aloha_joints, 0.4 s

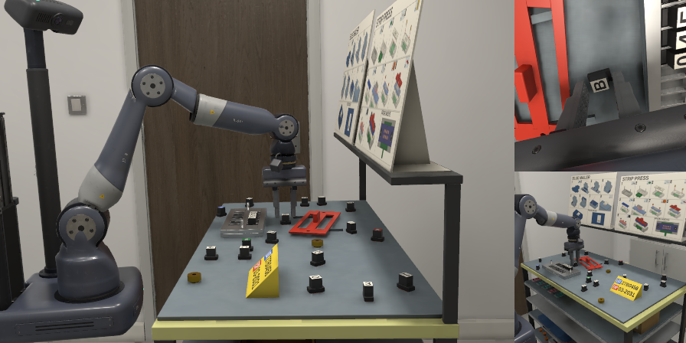R joints -6 35 70 0 76 101, 559 52 39, 0 0 -100, -100 9 0, 31. Torso joints 363. Base. Camera 351 -1225 342, 11 98 -15, 99 -11 -4
[-0.102, 0.602, 1.217, 0.003, 1.318, 1.760, 0.28, 0.363, 0.000, 0.000, 0.000]

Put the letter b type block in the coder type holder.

[-0.102, 0.607, 1.227, 0.003, 1.304, 1.760, 0.28, 0.363, 0.000, 0.000, 0.000]
